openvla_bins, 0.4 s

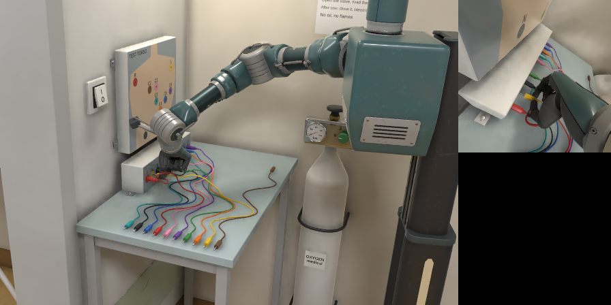R -183 74 1522, -22 91 36, 30 -29 91, 0, tips 18 35 106, 19 55 108, 6 45 63, -10 43 56, -22 42 51. Base. Camera 656, 4 -93 -36

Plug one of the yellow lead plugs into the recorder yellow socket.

125 127 129 128 128 128 1 128 128 128 128 128 128 128 128 128 128 128 128 128 128 128 128 128 128
